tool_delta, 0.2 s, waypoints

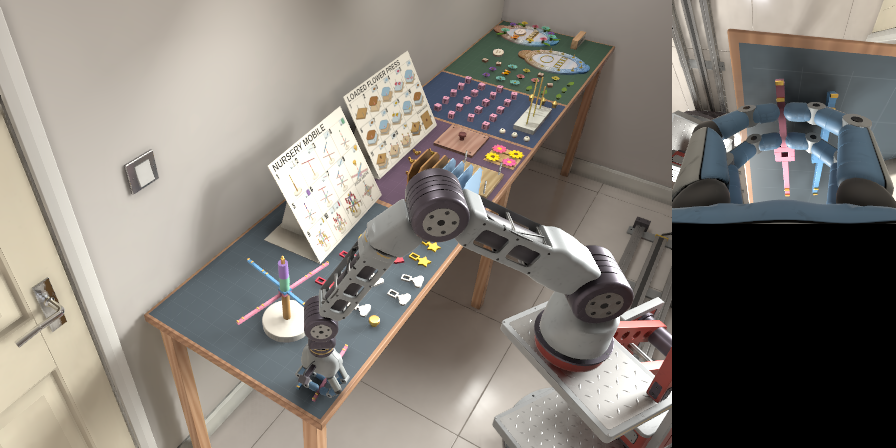R -30 1260 876, 0 100 0, -88 0 47, 4, tips 18 -11 128, 18 8 128, -18 9 128, -18 -11 128. Base. Camera 2047, 0 64 76, 100 0 0

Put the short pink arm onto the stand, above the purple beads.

R514524466496500493496t500503498i500493496m500491495r500509495 B500500500
